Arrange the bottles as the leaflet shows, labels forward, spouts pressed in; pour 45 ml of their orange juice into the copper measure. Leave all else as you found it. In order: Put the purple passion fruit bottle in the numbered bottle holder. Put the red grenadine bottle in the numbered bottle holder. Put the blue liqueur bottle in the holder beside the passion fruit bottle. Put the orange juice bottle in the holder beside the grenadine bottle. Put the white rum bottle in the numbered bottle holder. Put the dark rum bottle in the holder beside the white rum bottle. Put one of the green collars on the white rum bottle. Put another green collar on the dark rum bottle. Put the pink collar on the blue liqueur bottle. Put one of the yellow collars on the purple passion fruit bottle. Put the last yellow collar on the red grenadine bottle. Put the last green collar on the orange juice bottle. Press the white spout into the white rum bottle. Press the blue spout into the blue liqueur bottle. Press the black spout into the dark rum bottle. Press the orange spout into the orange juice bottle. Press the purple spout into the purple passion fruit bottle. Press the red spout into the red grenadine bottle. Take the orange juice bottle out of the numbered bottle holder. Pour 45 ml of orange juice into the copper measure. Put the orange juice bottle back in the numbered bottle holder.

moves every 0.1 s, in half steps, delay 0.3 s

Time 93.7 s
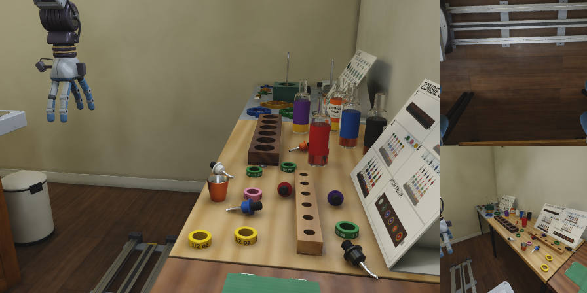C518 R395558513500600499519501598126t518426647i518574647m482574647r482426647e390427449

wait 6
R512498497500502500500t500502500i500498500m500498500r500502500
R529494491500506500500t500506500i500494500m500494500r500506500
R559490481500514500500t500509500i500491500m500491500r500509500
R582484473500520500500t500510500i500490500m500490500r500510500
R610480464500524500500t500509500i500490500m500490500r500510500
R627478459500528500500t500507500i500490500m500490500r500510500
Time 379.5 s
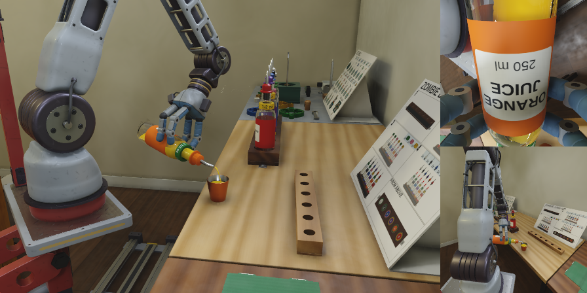C518 R469572478460576449547565560050t518468646i518534646m482532646r482469646e448450474

R495504506480500480500
R498484503483500483500
R497480500490500490500
hold
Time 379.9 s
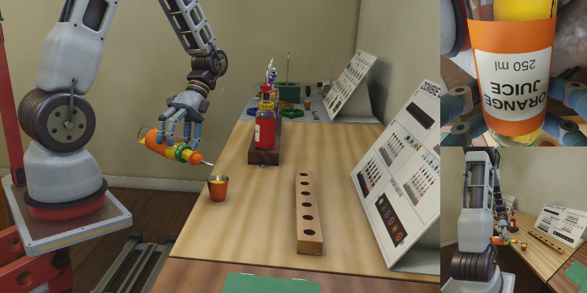C518 R468574479465574443551566555050t518468646i518534646m482532646r482469646e448451477

R500498500500500500500
hold
hold
hold
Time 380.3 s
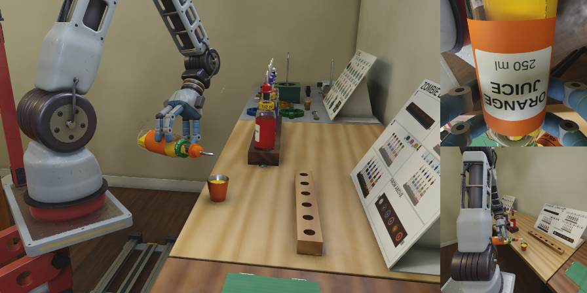C518 R468571478470573438556566551050t518468646i518534646m482532646r482469646e446451478

hold
hold
hold
R497498500495500496500
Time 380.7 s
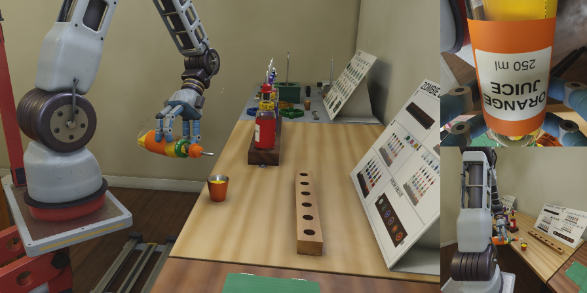C518 R468572479471573438556566551050t518468646i518534646m482532646r482469646e446451478

R494496501488500489500
R487496501477500478500
R486496499468500469500
R491494509466496462500
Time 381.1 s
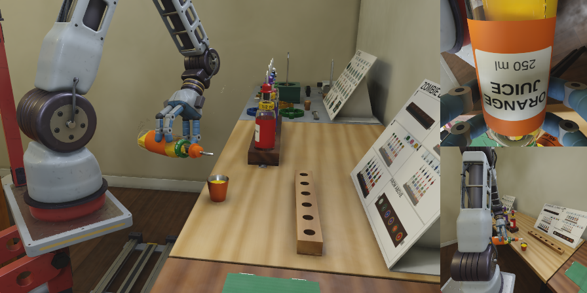C518 R468571478472572437557566549050t518468646i518534646m482532646r482469646e445451479

R500490520469488460500
R518486540475476460500
R535482558478466462500
R550478574483458463500
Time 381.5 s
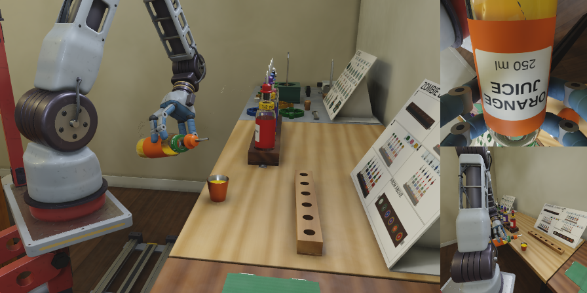C518 R467570479489562422571560537050t518468646i518534646m482532646r482469646e442453487

R559476582484452464500
R564474589484450464500
R564474589485450462500
R565474587489448460500
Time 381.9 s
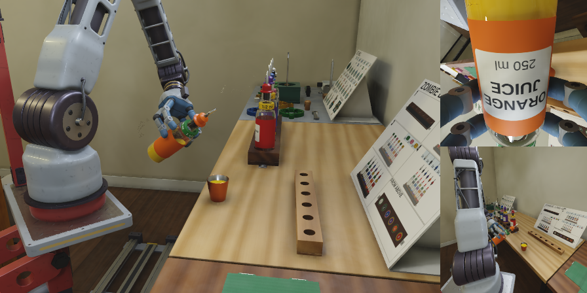C518 R475566491525548416575545548050t518468646i518534646m482532646r482469646e437458499

R566476583495448459500
R566476583496450458500
R564476579499450457500
R562478578500450456500
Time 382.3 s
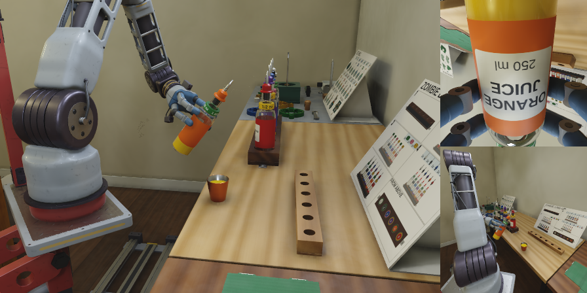C518 R489561509563529428565531569050t518468646i518534646m482532646r482469646e433463508

R563478573503452455500
R564480572504454454500
R564482564504458454500
R569490551501466461500
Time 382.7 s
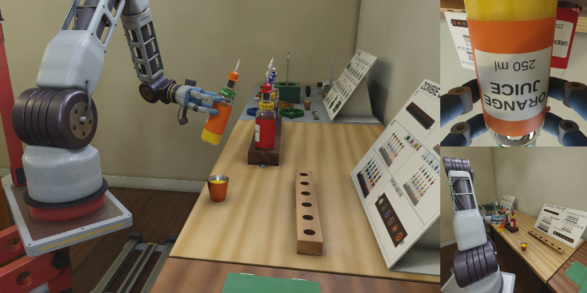C518 R503555526589505454545513588050t518468646i518534646m482532646r482469646e435469515

R578496532500476470500
R586504508499486482500
R588514492
R564524487500498497500
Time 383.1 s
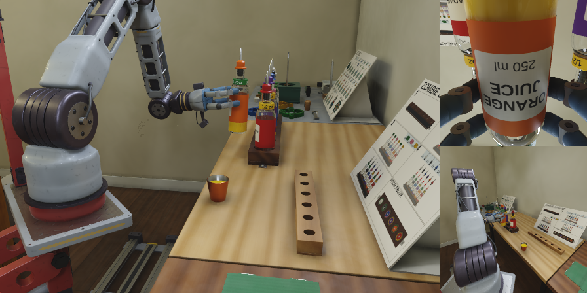C518 R516552539595479478522501597050t518468646i518534646m482532646r482469646e445479521

R534528490
R512520494
hold
hold
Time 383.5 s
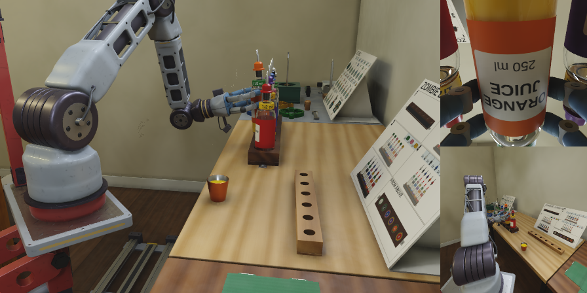C518 R530555539595473483518499598050t518468646i518534646m482532646r482469646e455485521

hold
hold
hold
hold
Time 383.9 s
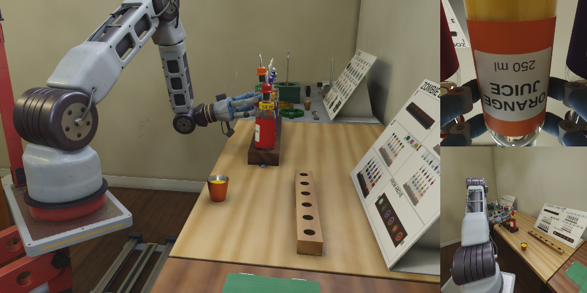C518 R531557539595473483518500598050t518468646i518534646m482532646r482469646e455486521

hold
R500512497498500496500
R501524496499500494500
R502526497
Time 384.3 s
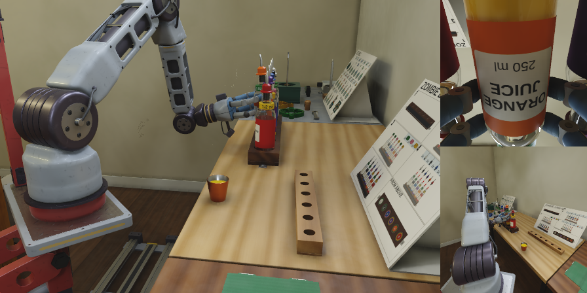C518 R531557539595473483518500598050t518468646i518534646m482532646r482469646e455485521

R500512500500500497500
R497504500
R493502500
R494500501500500503500
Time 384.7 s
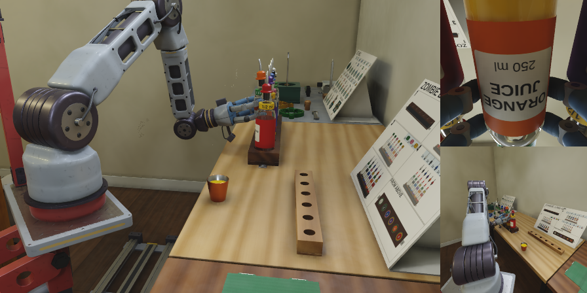C518 R531561538594471483518500598050t518468646i518534646m482532646r482469646e457490524

R500502500500500507500
R507506498502502511500
R512512497502502514500
R515522496501500516500
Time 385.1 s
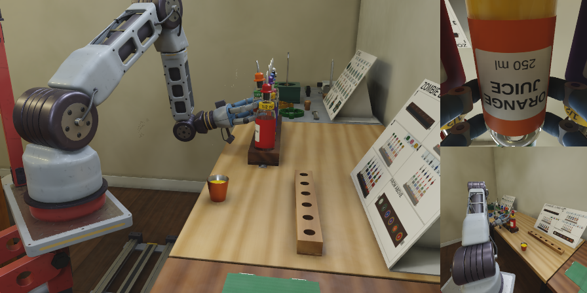C518 R531562539594471483518500598050t518468646i518534646m482532646r482469646e457490524

R514526495502500514500
R510520497
R504506498499500504500
hold
